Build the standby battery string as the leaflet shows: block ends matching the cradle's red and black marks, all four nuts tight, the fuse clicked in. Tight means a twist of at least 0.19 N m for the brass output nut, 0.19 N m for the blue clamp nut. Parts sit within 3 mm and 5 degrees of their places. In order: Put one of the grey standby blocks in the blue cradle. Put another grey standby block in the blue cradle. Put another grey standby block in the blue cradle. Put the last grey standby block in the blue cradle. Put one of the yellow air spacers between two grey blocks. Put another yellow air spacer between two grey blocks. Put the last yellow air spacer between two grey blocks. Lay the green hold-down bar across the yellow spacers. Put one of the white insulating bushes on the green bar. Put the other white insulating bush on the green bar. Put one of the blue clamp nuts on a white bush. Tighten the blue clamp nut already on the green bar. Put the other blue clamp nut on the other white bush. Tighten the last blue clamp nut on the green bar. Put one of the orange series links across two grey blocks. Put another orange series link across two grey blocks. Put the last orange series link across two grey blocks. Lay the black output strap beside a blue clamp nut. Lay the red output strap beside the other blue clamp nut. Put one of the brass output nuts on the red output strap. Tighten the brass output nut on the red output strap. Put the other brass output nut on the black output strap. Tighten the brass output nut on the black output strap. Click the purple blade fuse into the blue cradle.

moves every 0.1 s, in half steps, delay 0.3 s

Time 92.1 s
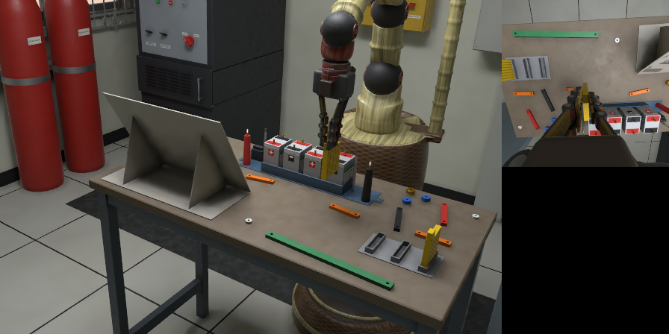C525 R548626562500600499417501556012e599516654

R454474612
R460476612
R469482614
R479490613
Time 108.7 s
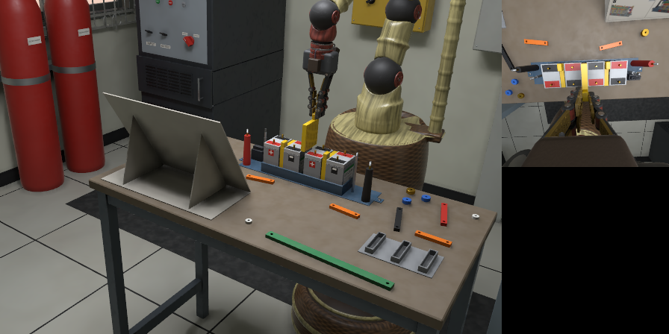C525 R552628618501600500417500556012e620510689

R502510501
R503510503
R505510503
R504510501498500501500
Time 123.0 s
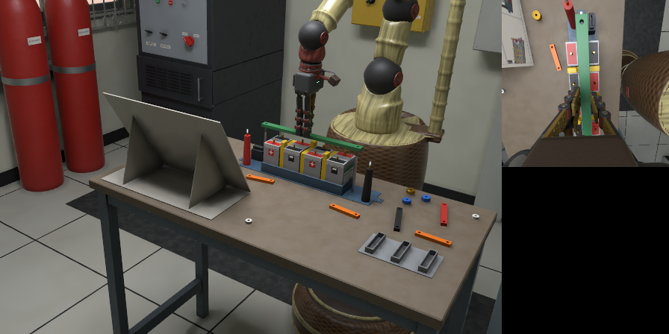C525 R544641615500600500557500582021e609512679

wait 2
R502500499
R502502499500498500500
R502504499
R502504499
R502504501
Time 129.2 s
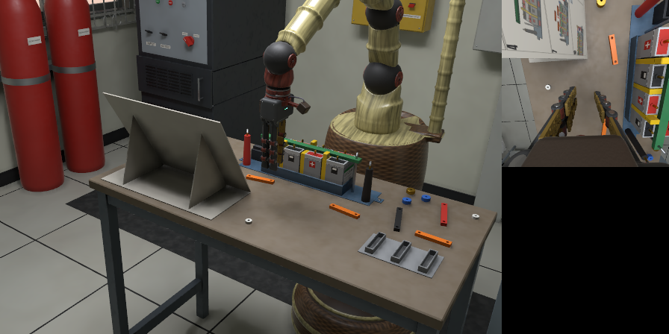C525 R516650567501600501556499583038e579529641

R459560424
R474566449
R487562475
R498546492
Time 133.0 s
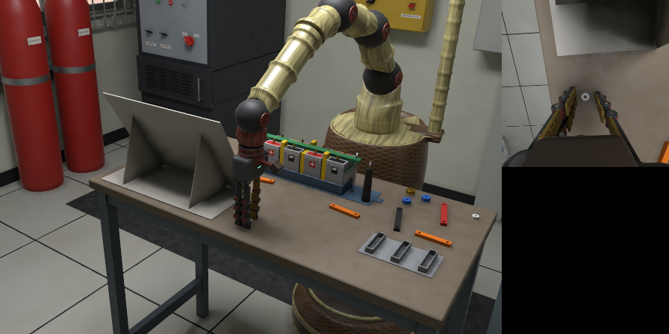C525 R502677545500600500557500582038e564553620

hold
hold
hold
hold
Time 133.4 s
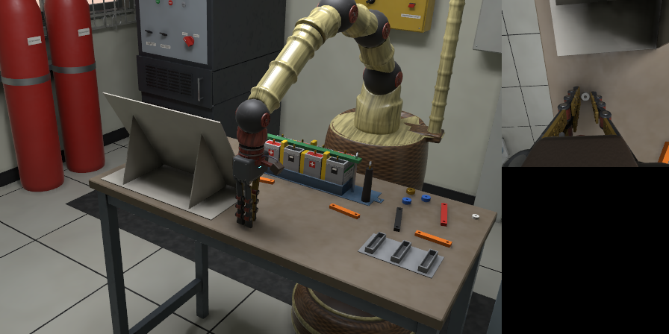C525 R502677545500600500557500582016e564553620

R503486503
R507468504
R522444513
R542428526499500498500
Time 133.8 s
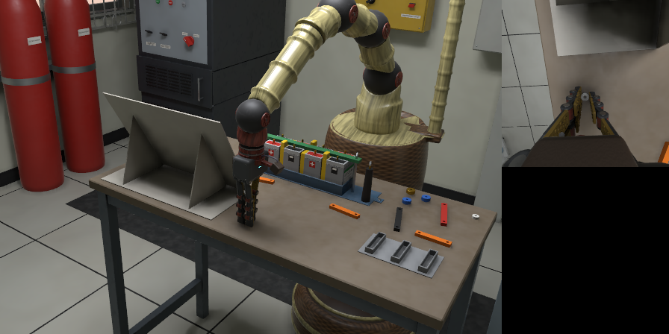C525 R502677545500600500557500582015e564553620

R567426542
R589436553
R599446558
R601452560501498498500
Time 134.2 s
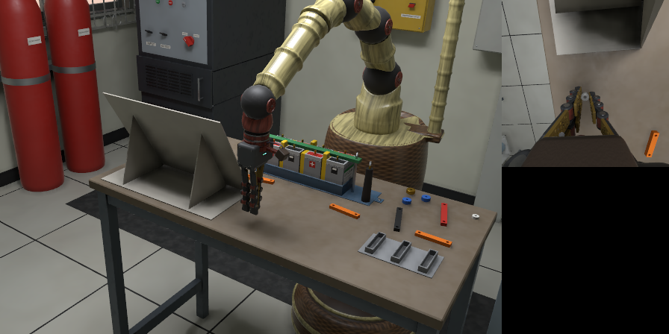C525 R508665549500600499557501582015e572541628

R602454562
R604454561
R604454561
R604454561
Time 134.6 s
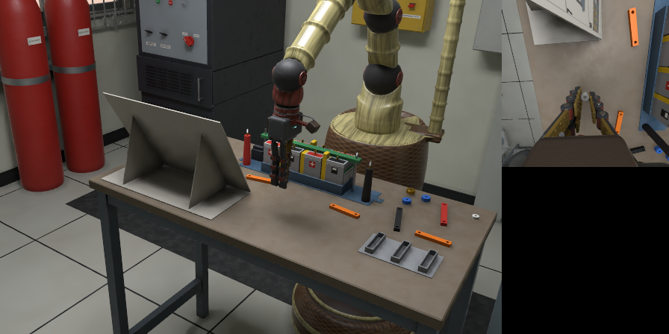C525 R529653561499600498556502583015e587526642

R604454561
R601454560
R601456560
R599464560
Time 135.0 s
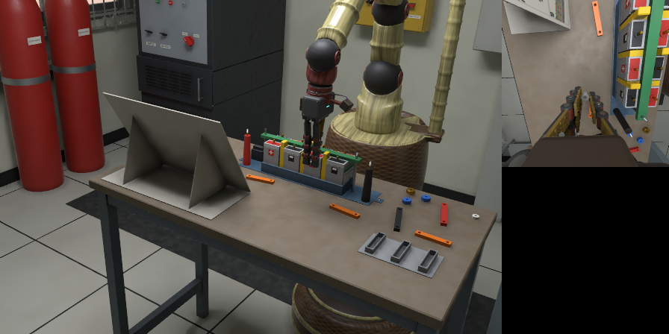C525 R551643574499600499556501583015e602516659

R586486551
R569510539
R541528522
R519532509
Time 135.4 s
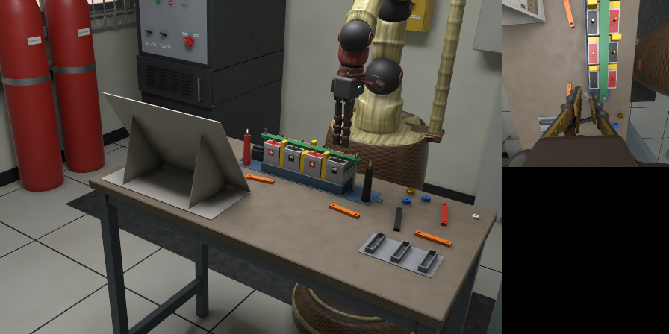C525 R572634586499600499556501583015e613512676

R507528502
R505520503
R505512503
R505506503
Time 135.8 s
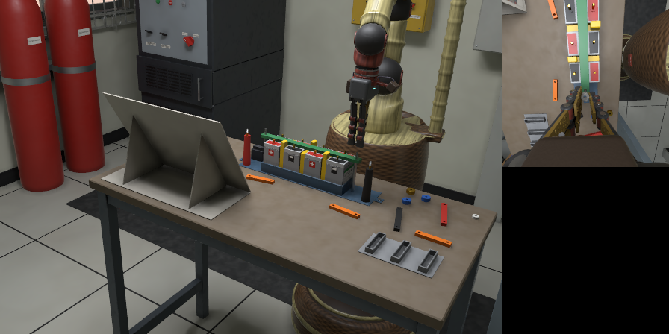C525 R579640590501600500556500583015e614512676

R502502501
hold
hold
hold
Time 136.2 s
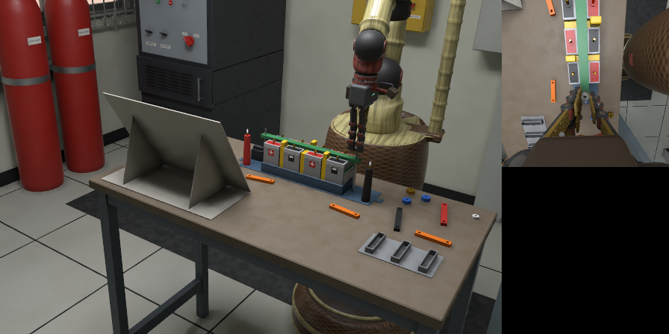C525 R579643590501600500556500583015e613513675

hold
R504502501
R506504498
R506506498
R504506501
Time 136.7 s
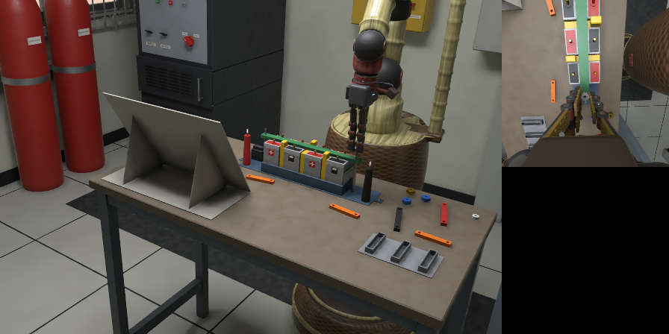C525 R579643590501600500556500583015e613513675

R502508501
R502508501
R502508501
hold
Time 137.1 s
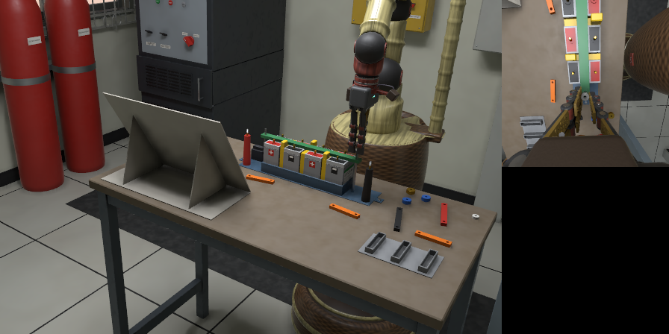C525 R580644590501600500556500583015e613513674

R502502501
R504504501
R504506501
R502506501
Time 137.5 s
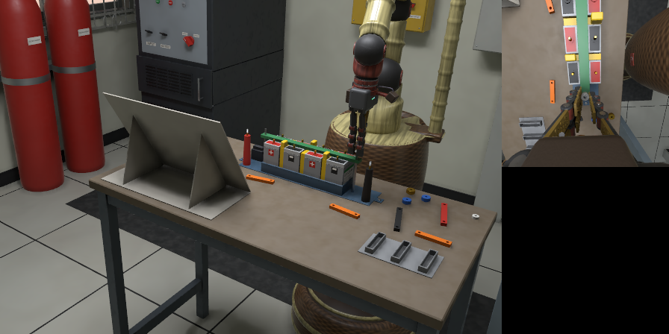C525 R579645590501600500556500583015e613513673

R502508501
R502508501
R504506501
hold
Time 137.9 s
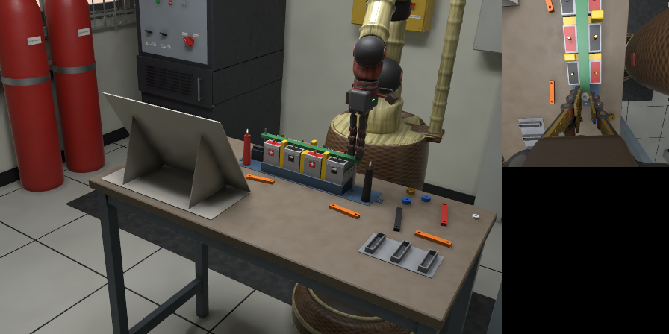C525 R579647590501600500556500583015e612513672

hold
hold
hold
hold
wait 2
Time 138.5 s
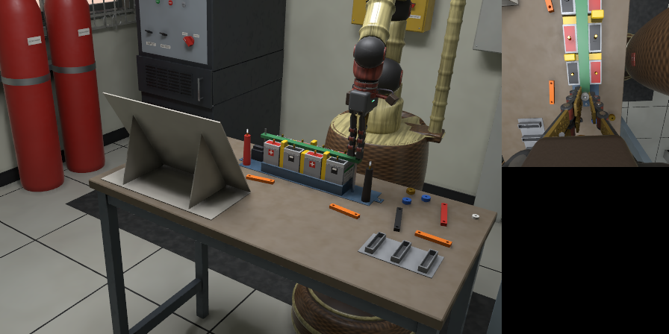C525 R580647590500600500556500583015e612513672

hold
hold
R503504503
R502504506
R502506506
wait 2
R502500501
R502504501
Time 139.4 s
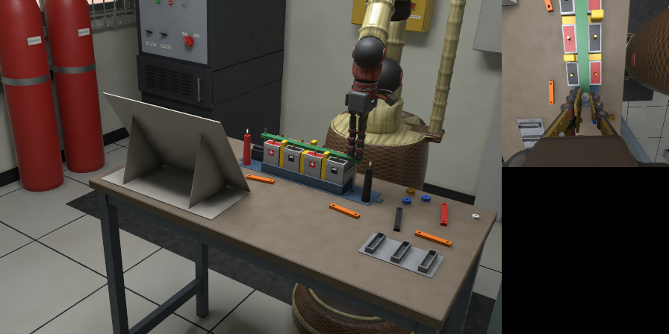C525 R579648590501600500556500583015e612514672

R502506501
R502506501
R503506503
R503506503
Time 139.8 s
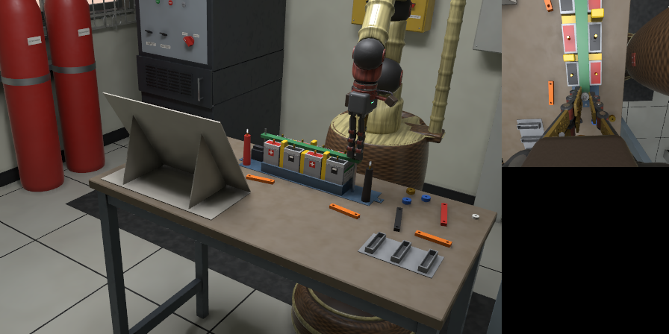C525 R579648590501600500556500583015e612514672

hold
hold
hold
hold
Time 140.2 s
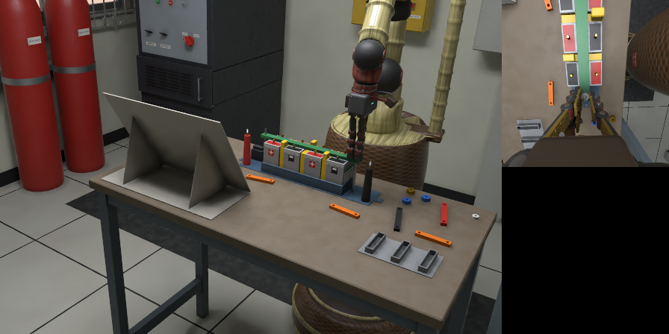C525 R579649590500600500556500583015e612514672

hold
R502502501500500500515
hold
hold
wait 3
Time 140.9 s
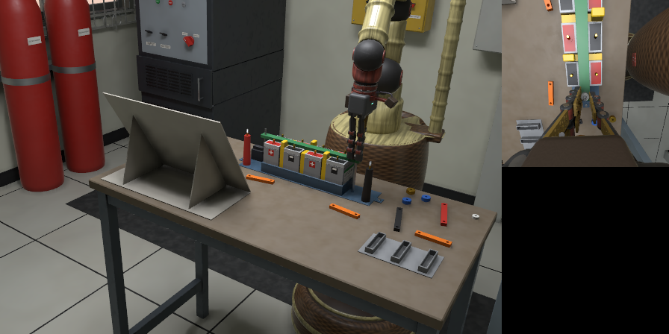C525 R579649590501600500556500583021e612514671

hold
hold
R505484503
R510468499500498500508
R531450492500494500500
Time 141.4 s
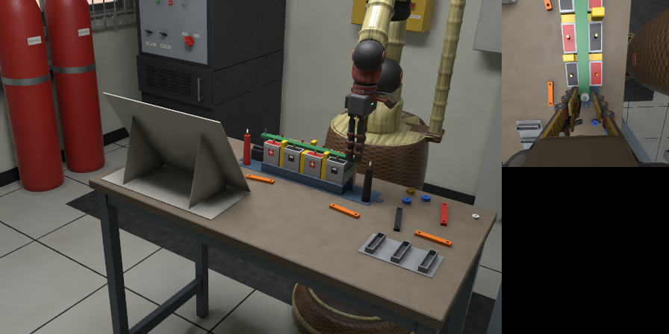C525 R579649590501600500556500583030e612514671

R555444481501490502500
R582460467501480502500
R607490459500468500500
R616516454499462498500
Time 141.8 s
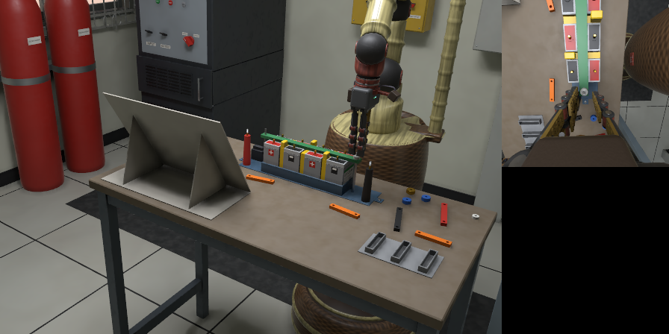C525 R583641589500600499554500584033e615512677

R616528454499458498500
R615534456501454498500
R617536456501452498500
R617538456499452498500
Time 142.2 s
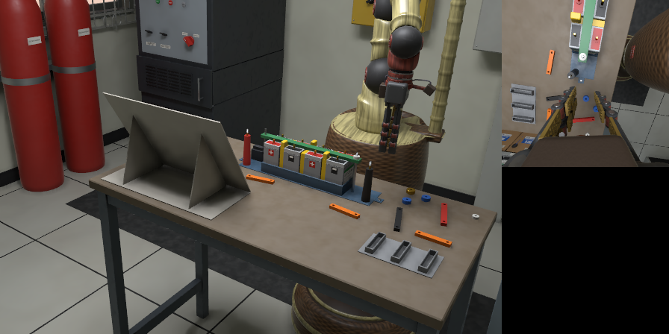C525 R605639579499600499532501595038e617513670

R615538456499456498500
R615538456499462496500
R613544457499466496500
R604556462499476496500
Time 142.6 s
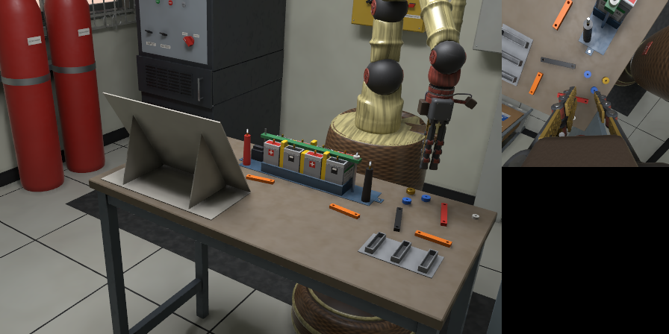C525 R630647569499600500497500600038e623517657

R588570466498486499500
R560576477498494499500
R532572489
R512554499
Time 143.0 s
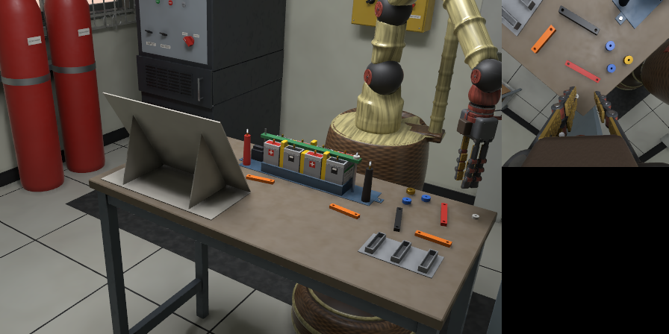C525 R653657560499600500476499597038e633524642

R501534502
R499516502
R499506504499500498500
hold
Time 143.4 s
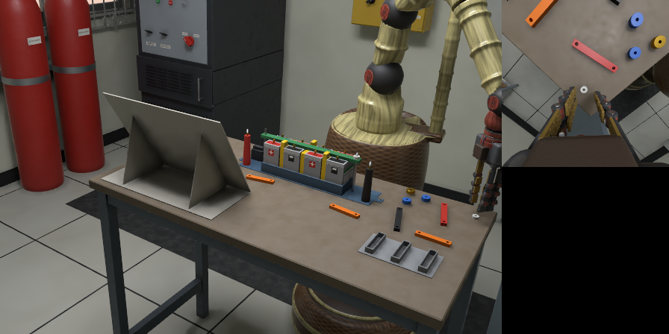C525 R659670557499600500475500597038e637529635

hold
hold
hold
hold
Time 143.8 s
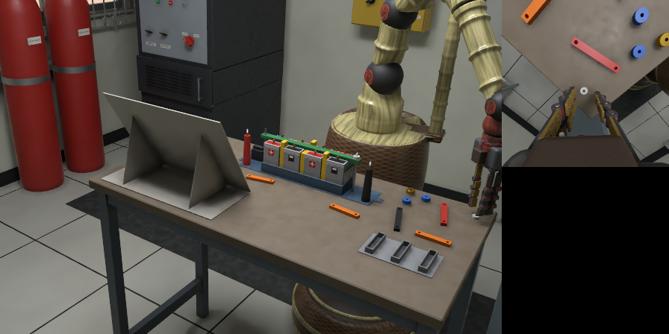C525 R659672557500600500475500597038e637529634

R497500503
hold
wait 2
R499502502
R496504501
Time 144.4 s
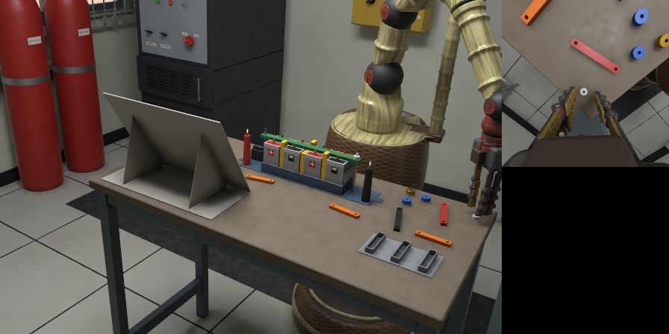C525 R659672557500600500475500597038e636529634

R496506499
R495506497
R498508499
R498508501
R501510502
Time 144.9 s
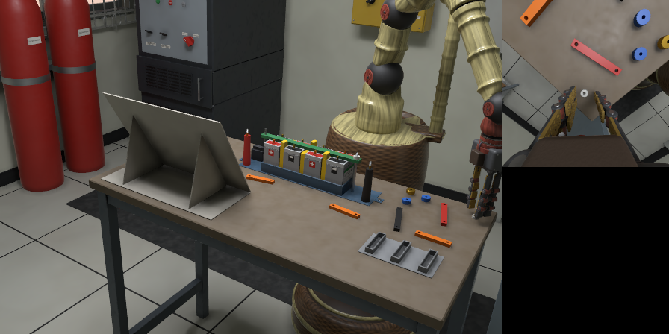C525 R658673557500600500475500597038e636530633

R501510504
R501510504
R501508502
R501506502
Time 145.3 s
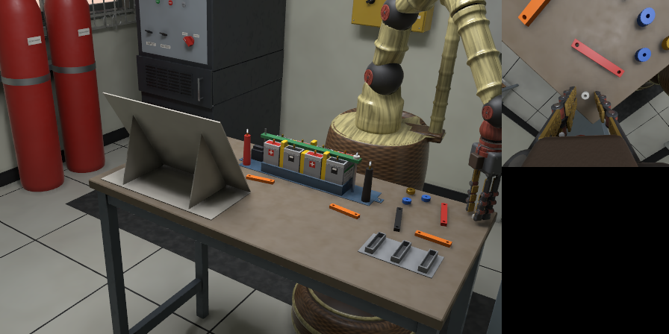C525 R658675556500600500475500597038e637531632

R499506502
R499506504
R499506504
R499500504
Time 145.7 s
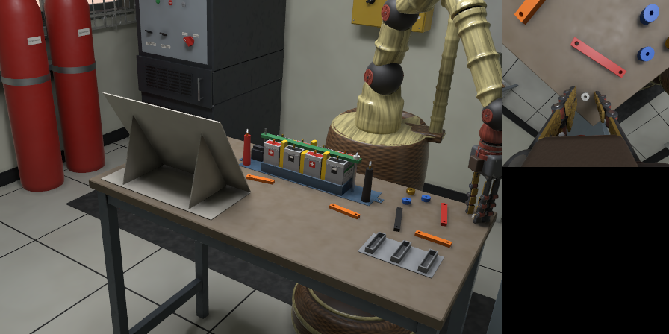C525 R658677556500600500475500597038e637532631

hold
hold
R501500502
hold
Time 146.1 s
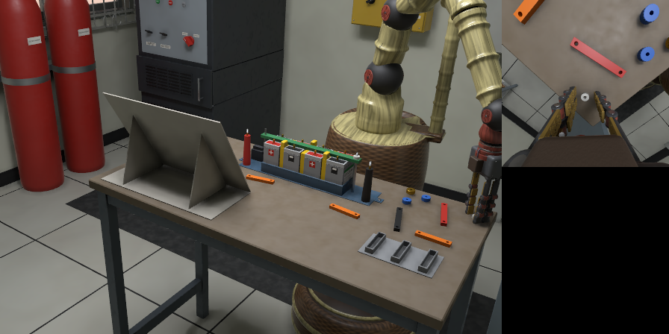C525 R657677556500600500475500597038e637532631

hold
R501498502500500500468
hold
hold
R499500504
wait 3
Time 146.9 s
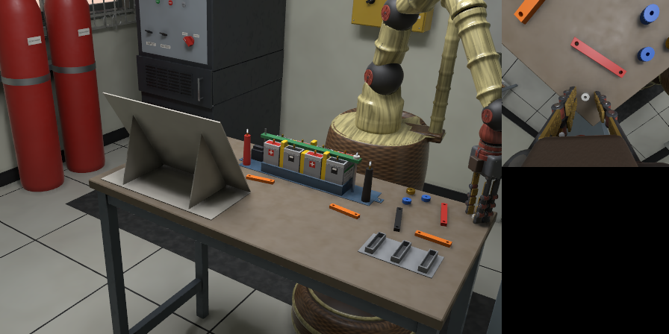C525 R658677556500600500475500597033e637532631

hold
hold
R501486502
R499468504
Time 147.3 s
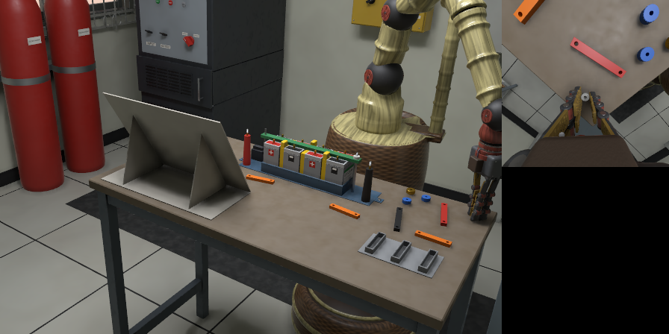C525 R657677556500600500475500597016e637532631

R492440508
R481418513501500502500
R461406525
R441408535
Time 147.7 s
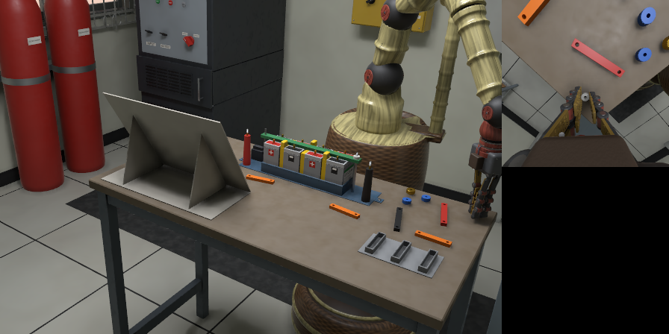C525 R657672557500600500475500597015e635529635

R421420546
R408434552
R401450556
R396462559
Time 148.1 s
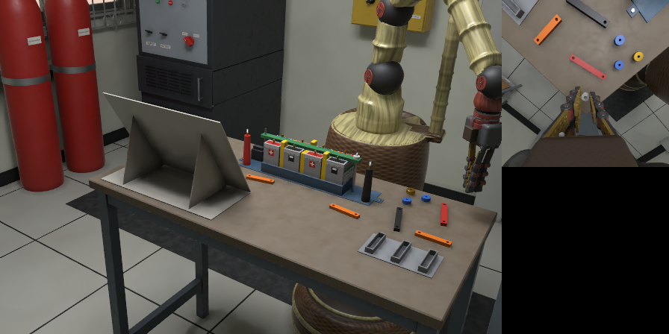C525 R648653562500600499474501597015e627519651

R393474562
R393480562
R393486562
R393488562
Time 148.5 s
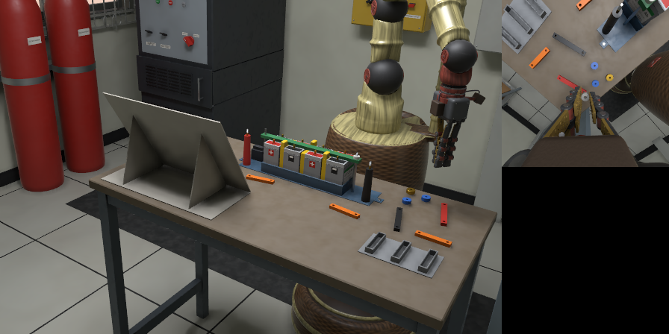C525 R626642573501600499475501597015e620513668

R391488563
R391488563
R393488562
R393488562
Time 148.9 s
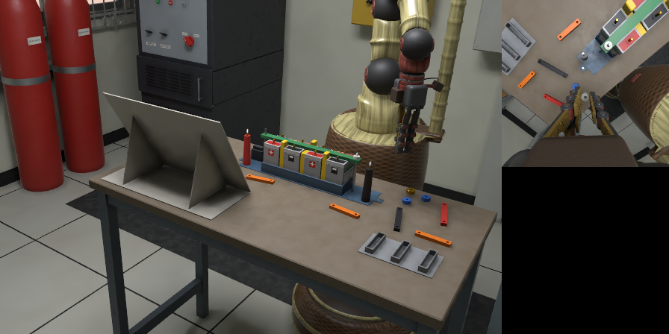C525 R603639586501600499474501597015e617512680

R393488562
R390488561
R390488561
R393490562
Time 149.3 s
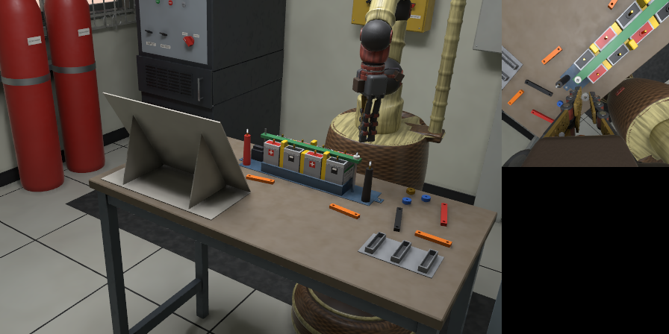C525 R579636599501600498474502597015e618511686

R393488562505502503500
R391488563
R390490561503500503500
R392490560
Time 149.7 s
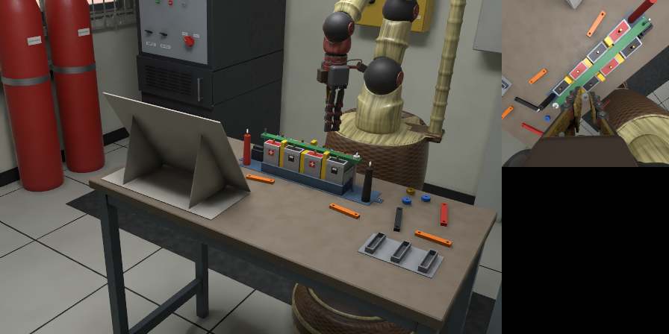C525 R555634612501600498475502597015e616511685

R394492562
R398500559
R418518549
R441536535
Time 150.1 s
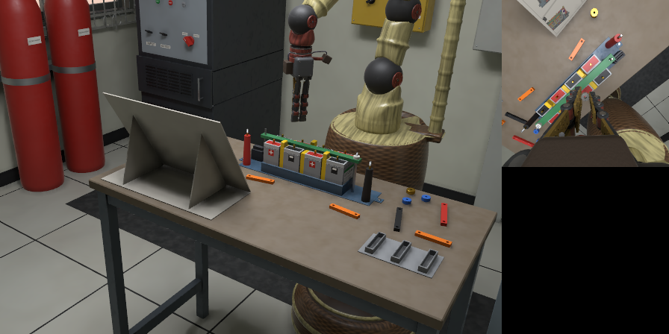C525 R532631625501600499475502597015e609511682

R468540521
R488536509
R499528504
R503520503
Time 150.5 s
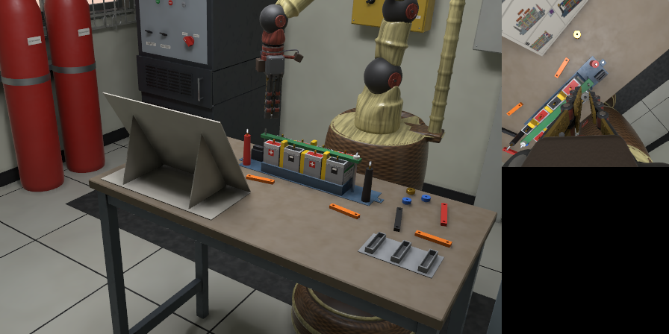C525 R515636634501600499475501597015e599513678

R502512501
R502508501
hold
hold
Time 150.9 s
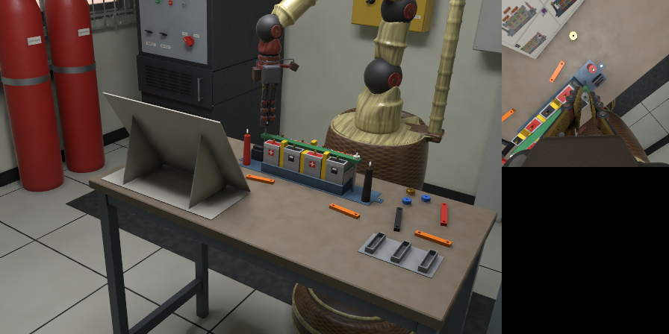C525 R515642634500600500475500597015e597514677

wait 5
R504498501
hold
hold
hold
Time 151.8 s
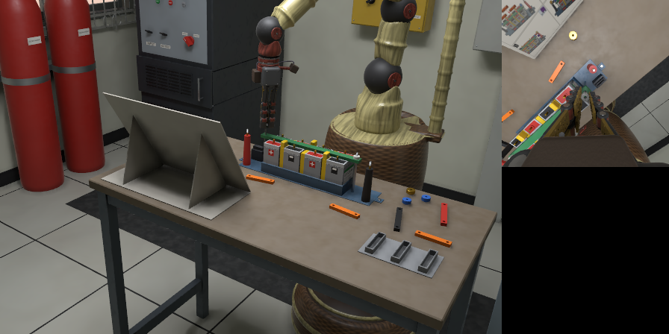C525 R515642634500600500475500597015e597514677

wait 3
R502500501
R502504501
R502506501
R502508501
R502506501
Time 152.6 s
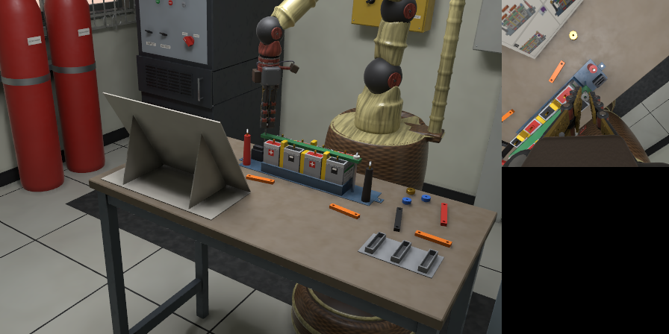C525 R515643634500600500475500597015e597514677

R502506501
R502506501
R502506501
R502504501
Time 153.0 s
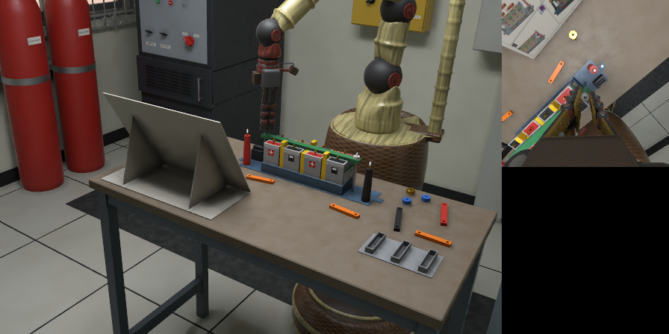C525 R514644634500600500475500597015e596514676

R502504501
R505506503
R505506503
R502506501
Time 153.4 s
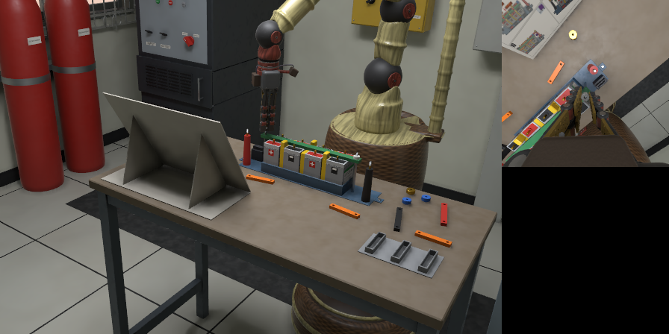C525 R514645634500600500475500597015e595515676

R502506501
R502506501
R502506501
R502508501
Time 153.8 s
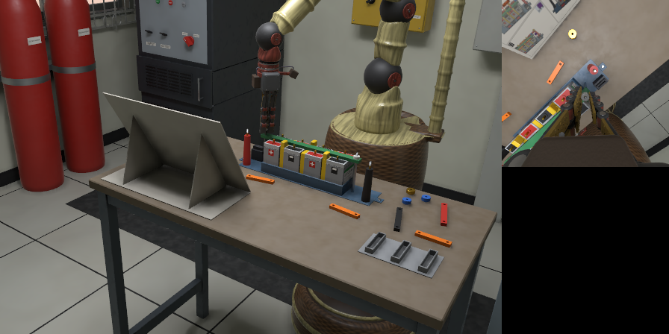C525 R514647634500600500475500597015e594515676

hold
R502506501
hold
R504500501
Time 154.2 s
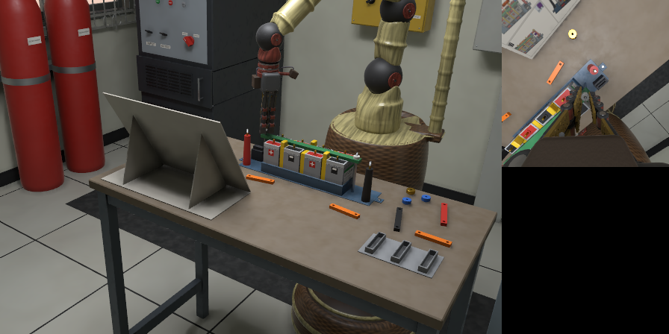C525 R514648634500600500475500597015e594515675

R504504501
hold
hold
hold
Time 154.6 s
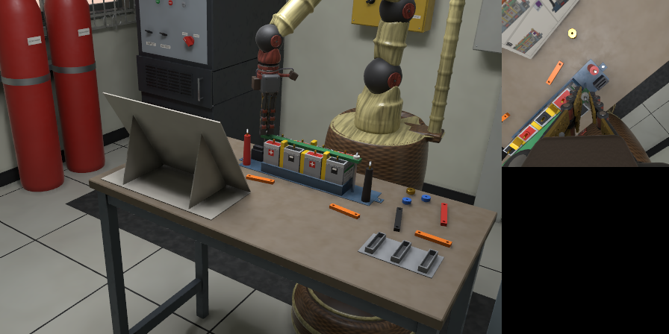C525 R514648634499600500475500597015e594515675

R504502501
hold
R502504501
R502506501
hold
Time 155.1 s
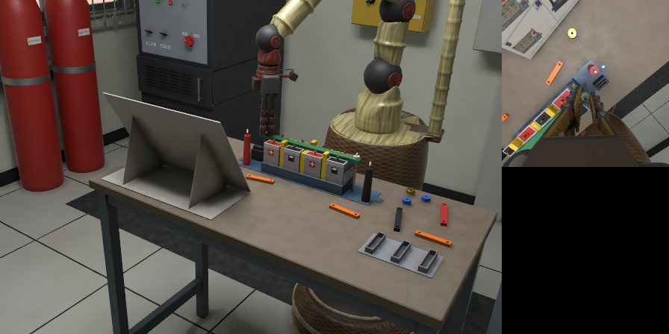C525 R514649634500600500475500597015e594516675

hold
hold
hold
R502500501500500500514
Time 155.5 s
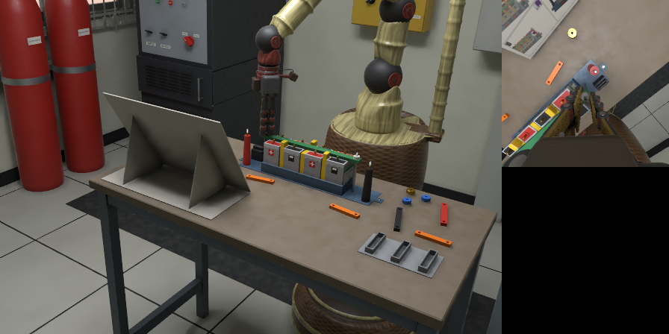C525 R514649634500600500475500597015e593516675

hold
hold
hold
hold
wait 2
